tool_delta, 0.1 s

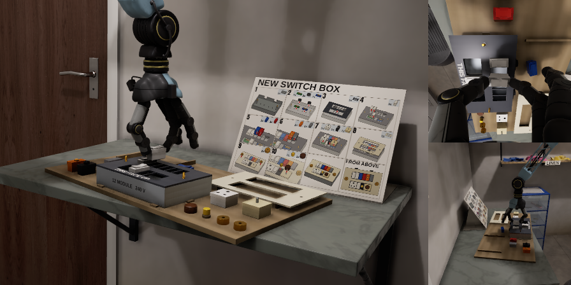R -127 262 1217, 3 100 2, 71 -3 71, 40, tips 0 -33 175, 30 95 176, 0 30 177, -30 95 176. Camera 374, 1 20 98, 100 -4 0

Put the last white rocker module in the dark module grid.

R510501506499501494485t500511497i500500500m500483495r500500500
